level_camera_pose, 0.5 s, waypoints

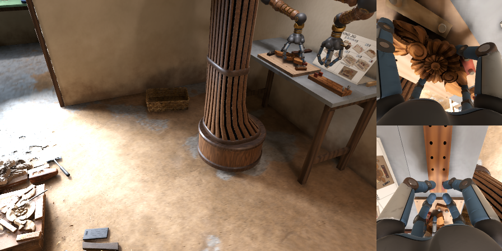R 950 666 1675, 0 100 0, -92 0 38, 33, tips 0 -26 179, 26 0 178, 0 26 179, -26 0 179. L 841 739 2005, 1 100 -4, 93 1 36, 109, tips 0 63 179, 130 2 170, 0 -65 179, -119 1 176. Base. Camera 808, 1 58 81, 100 -1 0
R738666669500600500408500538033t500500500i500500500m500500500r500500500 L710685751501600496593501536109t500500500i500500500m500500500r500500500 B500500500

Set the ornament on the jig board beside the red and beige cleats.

R738666669500600500407500538033i501500500r499500500 L710687752501600496593501536094t500476494i492499504m503537490r503500501
